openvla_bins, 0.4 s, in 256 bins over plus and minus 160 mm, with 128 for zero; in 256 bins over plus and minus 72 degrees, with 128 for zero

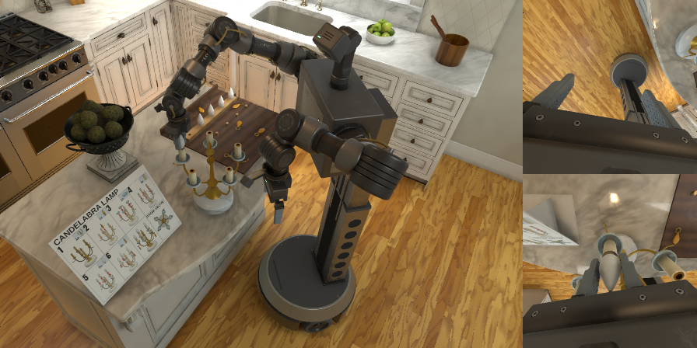R -308 -117 1526, -4 69 73, 31 -68 66, 33. L 32 86 1161, -4 69 73, -21 -71 67, 110. Base. Camera 1341, 4 -69 -73

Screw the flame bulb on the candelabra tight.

128 128 128 128 129 129 57 128 128 128 128 128 128 255 128 128 128
